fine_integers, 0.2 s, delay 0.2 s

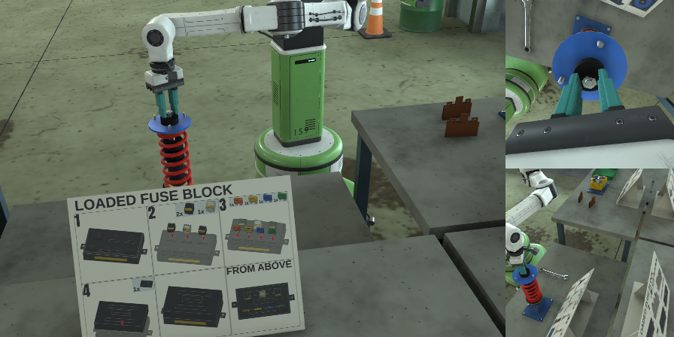R 510 -633 396, 1 0 -100, 31 -95 0, 27. Base. Camera 1956 -813 1079, -82 24 -53, 30 95 -4
50993,-63252,39645,31025,4922,160,2704,0,0,0

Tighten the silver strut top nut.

50979,-63293,39629,30792,6273,148,4,-6,24,-1
